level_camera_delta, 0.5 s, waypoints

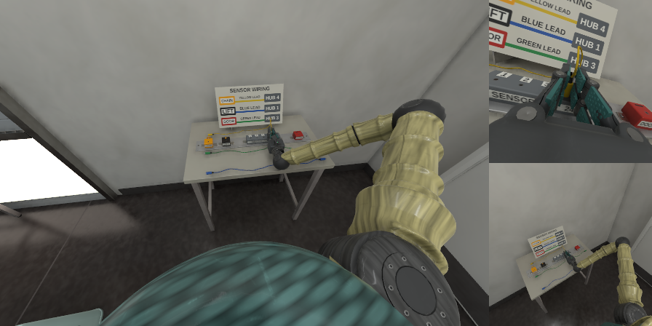R 158 597 785, -12 0 99, 99 1 12, 12. Base. Camera 670, 0 74 68, 100 0 0

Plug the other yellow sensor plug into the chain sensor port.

R500500500500500500515
